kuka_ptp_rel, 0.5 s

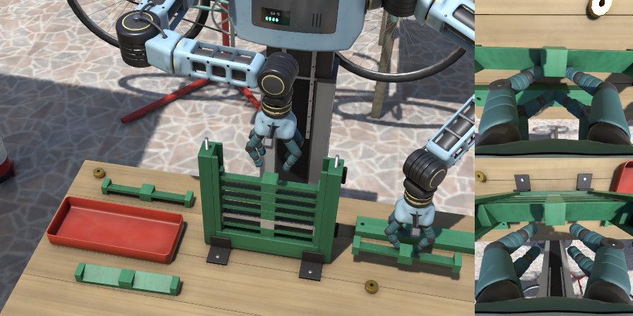R joints 87 17 -89 99 -93 91 -7, 412 9 1032, 0 -1 -100, -1 -100 1, 42, tips 19 -30 131, 19 29 131, -19 29 131, -19 -29 131. L joints 63 66 -97 102 -111 61 -48, 415 323 832, 3 0 -100, -1 -100 0, 25, tips 18 20 130, 19 -21 130, -19 -5 126, -19 5 125. Torso joints 781. Base. Camera 1393 150 1987, -70 -16 -69, -21 98 -2

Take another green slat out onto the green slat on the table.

R: PTP_REL {A1 -1.16, A2 0.06, A3 -0.85, A4 -0.42, A5 -0.94, A6 -1.20, A7 -0.36}
R: GRIP(42.3)
L: PTP_REL {A1 -0.18, A2 -2.00, A3 -2.27, A4 -3.01, A5 -0.07, A6 -2.65, A7 0.00}
L: GRIP(10.6)
